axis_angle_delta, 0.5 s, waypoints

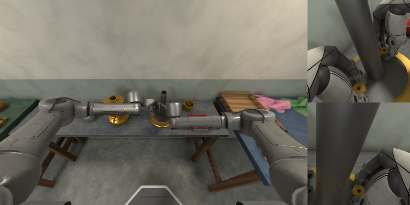R 637 -113 54, 15 22 -96, 81 -58 -1, 16, tips 16 36 133, 25 66 135, 6 70 135, -11 63 131. L 636 -6 54, -16 -22 -96, -81 59 0, 16, tips 16 -36 134, 25 -67 135, 6 -69 135, -11 -62 131. Base. Head 0 46. Camera 138 1 684, 69 0 -72, 0 -100 0

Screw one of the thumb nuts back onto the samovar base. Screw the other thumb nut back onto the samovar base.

right position: -0.1 -0.1 0.0; rotation: -0.04 0.00 -1.00 14.5; gripper: 0.0; thumb: -0.1 1.0 -0.3; index: -0.1 -0.8 -0.3; middle: 0.0 -0.8 -0.3
left position: 0.3 0.1 0.1; rotation: -0.01 -0.02 -1.00 13.8; gripper: 0.1; thumb: 0.0 -1.4 -0.5; index: -0.1 0.9 -0.3; middle: 0.0 0.6 -0.2; ring: 0.0 0.0 0.0
base: 0.0 0.0 0.0
